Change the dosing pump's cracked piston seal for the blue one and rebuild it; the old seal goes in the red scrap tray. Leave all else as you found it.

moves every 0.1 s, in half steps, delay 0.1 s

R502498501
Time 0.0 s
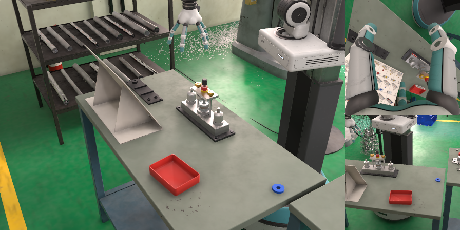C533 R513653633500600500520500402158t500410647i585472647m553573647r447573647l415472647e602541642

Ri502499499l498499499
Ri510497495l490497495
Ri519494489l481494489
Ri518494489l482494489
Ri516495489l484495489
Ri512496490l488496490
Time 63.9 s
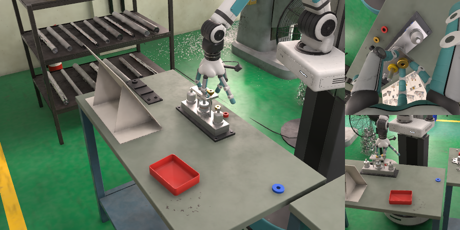C533 R530677563500600509405503469033t500476647i613463629m515520647r485520647l388463629e601547587

Rt500505498i499500501m498497498r502497498l501500501
Rt500506496i495502504m496495496r503496497l504501503
R503498503500498500500t500509494i494502505m494492494r505494495l506502505
R502498501500490500500i494502505l506502505
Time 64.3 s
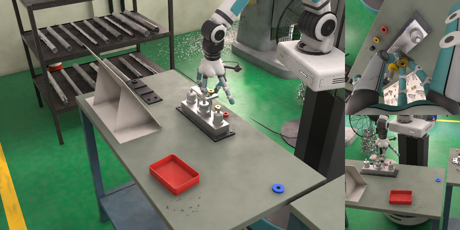C533 R530677563500600509404502470023t500481646i612464630m512517647r489515646l388464630e601547587

R502498501500454500500t500509495i494502505r505493496l506502505
R503498503500416500500t500507497i494502505m495492496r504495497l506502505
R503496503500402500500t500508496i494502504r504494497l506502505
R503496503500400500500t500509495i494502504m495491495r505493496l506502504
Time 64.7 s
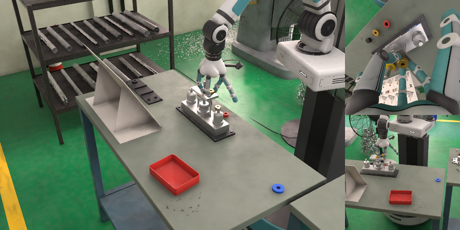C533 R530677563497600508420503440021t500482646i604466636m511517646r489515646l396466636e602547587

R503498503500402500500t500510495i494502504m494490495l506502504
R503498503500406500500i493502504r506493496
R503498503500414500500i493502504l505502503
R503496503500446500500i493502504m495490494
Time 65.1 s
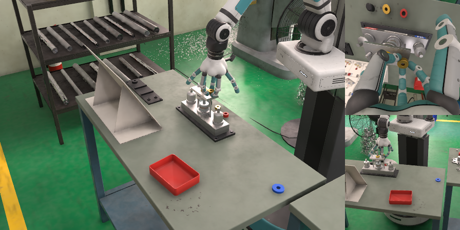C533 R530677563492600504481503402021t500483646i597468641m511517647r489515646l402468641e604545588

R503492503i494502503r506493495
R503490503l503501501
R503490503t500509496m495491495r506494496
Rt500510495m495490495r506493496l502501501
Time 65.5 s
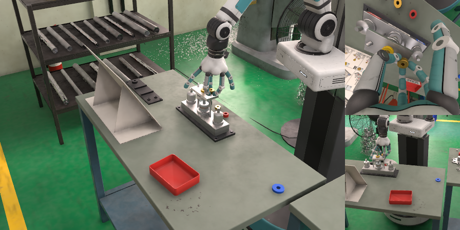C533 R530676563491600502505503400021t500482646i590471645m511517646r489515646l406470643e605545589

R503496503l503501501
hold
hold
R503494503
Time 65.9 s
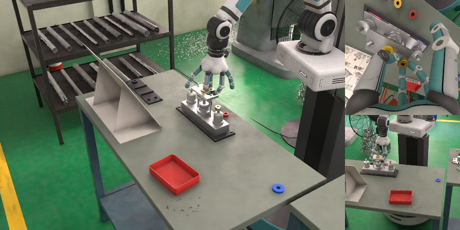C533 R530676563491600502505503400021t500483646i589471645m511517646r489515646l410471645e606545589

R503490503t500507496m496492496r505495496
R503486503t500506497m497492497r505496497
R503482503t500505497m498493497
R500460502t500504498m497494497r503498499
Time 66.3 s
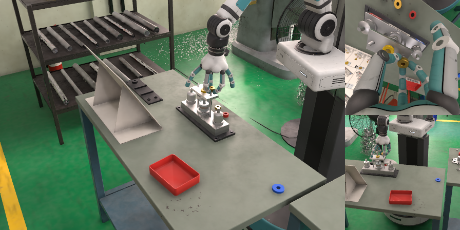C533 R530674563492600502505503400022t500482646i589471645m512517647r490515646l411471645e607544590

R502436501500502500500t500503498i503499499m497495497r501498499l497499499
R509414496498510499500i505498498m497496498l495498498
R518406488498520499500i506498497l494498497
R534430471498526499500
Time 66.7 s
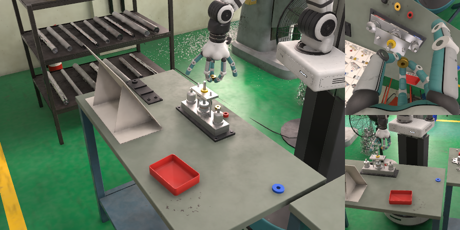C533 R532659562492600502499502400022t500481646i593470644m513516647r490515646l407470644e614541593

R550468458498530499500
R558514449497534497500t500505498i500501500m496495497l501500500
R561550447495540497500i498501501
R558572449495544497500l502501501
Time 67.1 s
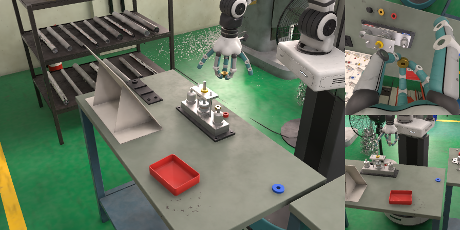C533 R542656552493600502475500403022t500481646i595469642m512516647r490515646l405469642e622539594

R552582457495546497500m497495497
R545588463495548495500
R540592468495548495500
R534596471497546497500
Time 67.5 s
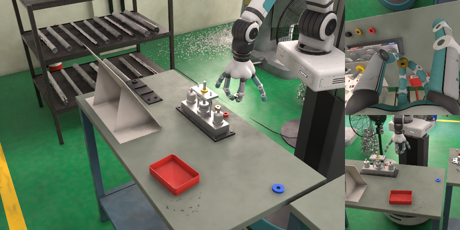C533 R553675542497600501443499418022t500481646i594470643m512516646r489515646l407470643e616542587

R531598476497544497500
R525600482498540499500
R520600487498534499500
R514594491498526499500
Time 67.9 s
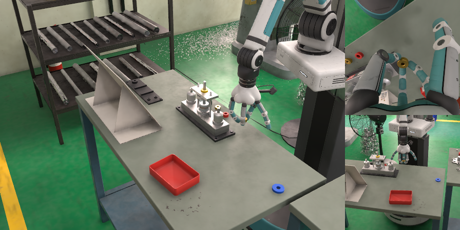C533 R559697537499600501420500440022t500481646i594470643m512516646r489515646l407470643e605549575

R507582496498518499500
R504558501498510500500
R502534501
R502514501498500500500
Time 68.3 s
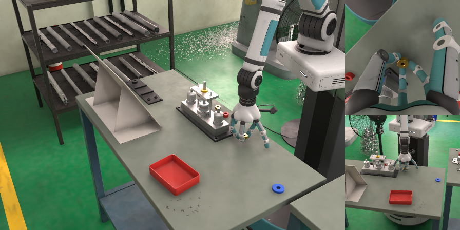C533 R561713535500600501413500451022t500481646i594470643m512516646r489515646l407470643e595558565

R500504502
hold
hold
Rt500504498m498497498r501498499
Rt500501500m499499500r500499500
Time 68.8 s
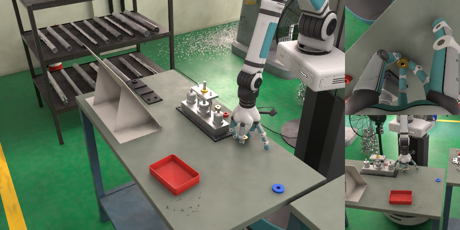C533 R561715535500600500413500450022t500481646i594470643m512516646r490515646l407470643e594560564

Rt500499500m501500500r500501500
Rr500501500
Rt500499500m501501500r499501500
Rt500499500r499501500
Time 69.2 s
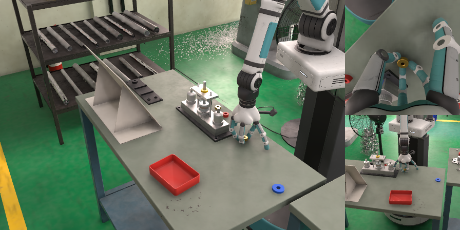C533 R561715535500600500413500450025t500480646i594470643m513517647r489516646l407470643e594560564

Rt500497500m502503500r498503500
R502494501t500492500i506498496m505507500r496506500l494498496
R501470504t500488500i512496493m507511500r494508500l489496493
R499440504t500488500i515495490m507510500r492510500l488496492
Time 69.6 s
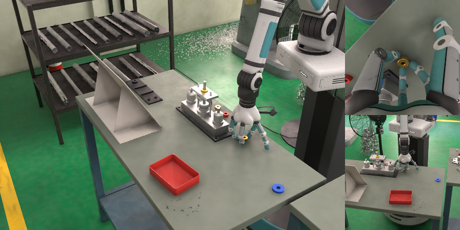C533 R561714535500600500413500450034t500475646i596469641m516521646r487519646l405469641e594559564

R494414510t500489500i513496491m506510500r492510500l490497493
R488402517t500489500m506509500r492511500l492497494
R476400528t500489500m507509500r492510500
R464406537t500488500i503499497m507509500r492510500l495498496
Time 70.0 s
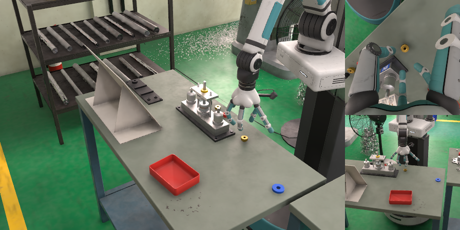C533 R558695538500600500413500450062t500461647i610465632m523532646r478531646l392465633e603550573

R452416548t500489500m507510500r493510500l496499497
R444428558t500490500i502499498m506508500r494509500
R437440566
R432450569
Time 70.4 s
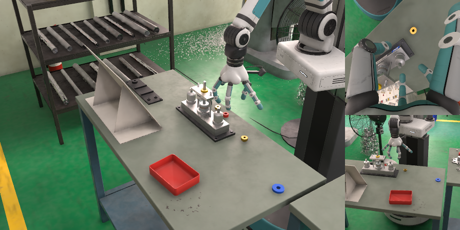C533 R547678549500600499413500450088t500448647i613464629m531542647r470542646l387463629e610544585

R430464572
R429476574
R429490572
R437506566
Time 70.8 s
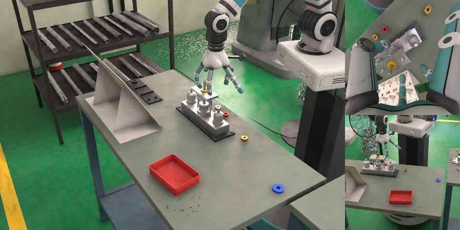C533 R532671564500600499413500450092t500446647i613463629m532544646r468544646l387464629e607544591

R461522544
R484530520
R497520505
hold
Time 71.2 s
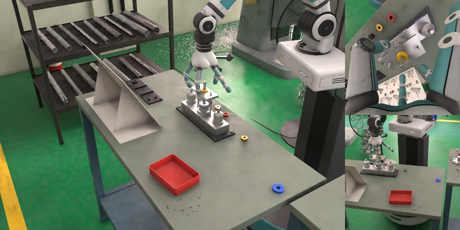C533 R524676572500600500413500450093t500446647i613463629m532544646r468544646l387464629e600547592

hold
hold
R502512501t500502500m499499500r501499500
R502528501t500505500m497496500r503496500
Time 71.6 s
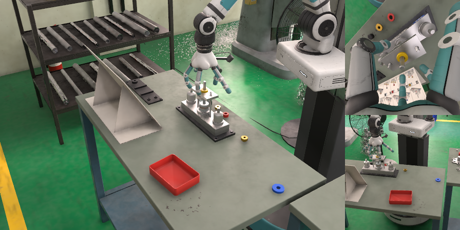C533 R524676572500600500413500450093t500446647i613463629m532544646r468544646l387464629e599547592

R500530502t500509500m495493500r505493500
R501522504t500511500m493491500r506491500
R503512503t500511500m493490500r507491500
Rt500511500m493490500r507491500
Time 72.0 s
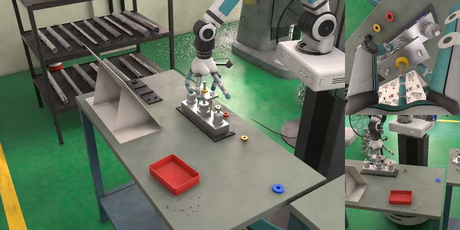C533 R524682572500600500413500450075t500455647i613463629m527537647r473537646l387464629e596549591

Rt500511500m493490500r507491500
Rt500510500m495494500r506491500
Rt500502498i499500501m498498498r500498499
Rt500508496i497501503m496494496r503495497l503501502
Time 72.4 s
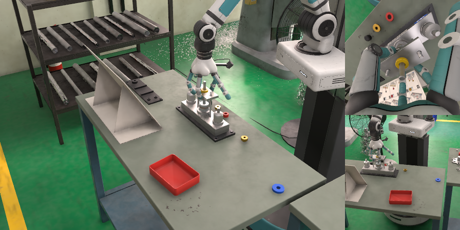C533 R524682572500600500413500450059t500463648i613463629m522531648r478531647l387464629e595549591

Rt500513494i494502505m494489495r505491495l506502505
Ri493502506r506490496l506502505
R502494501t500514495i494502505m494488497r506489497l506502505
R502474501i494502505l506502505
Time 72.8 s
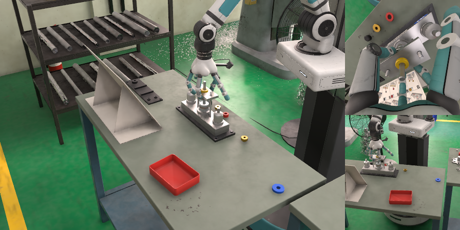C533 R524682572500600500413500450058t500464646i607465634m521531646r479531646l393465634e595549591

R500450502i494502505l506502505
R501420504i494502504m495489496r505490496l506502504
R500400502r504490496l506502504
R498394499
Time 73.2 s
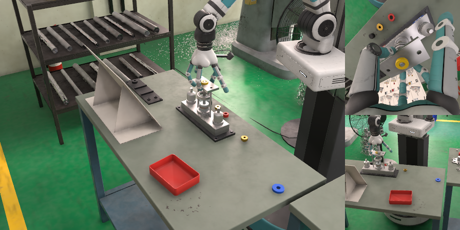C533 R524671572500600500413500450057t500463646i600467640m521530647r480530646l400468639e601546592

R492412492i496501503m496489495l506502503
R479460478i494502503m496488496
R465506465i495502503m497489496r503490496l505501503
R457548457t500515494i499500500l505501502
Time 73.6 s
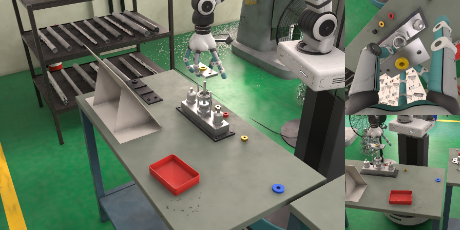C533 R521657568500600500413500450057t500463646i595469643m521530646r480530646l406470643e607544593

R457572455i498501501m497489496
R461584456
R464586461
R467590465
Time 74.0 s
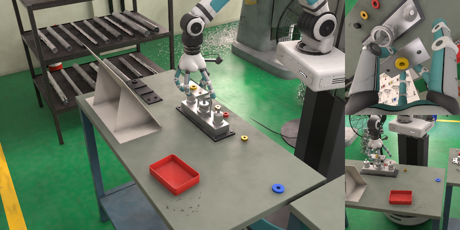C533 R511674558501600500413501450057t500463646i593470644m521530646r480530646l411471645e592552587

R468592467i498500501m497488496r502489497
R470594468
R473594471
R479588480
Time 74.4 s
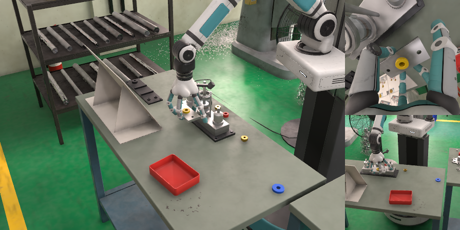C533 R504696550501600500413501450057t500463646i591470645m521530646r479530646l411471645e578565579

R487576487
R495554495
R500532500
R502512501
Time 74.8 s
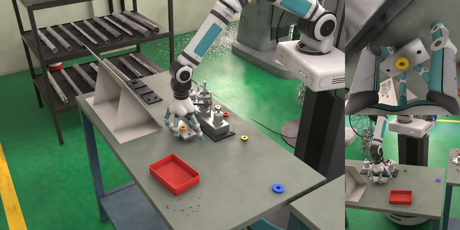C533 R501712547500600500413500450057t500463646i591470645m521530646r479530646l411471645e569577575

Rm498488496r501488496
hold
hold
R501498504t500508498m499494499r501494499
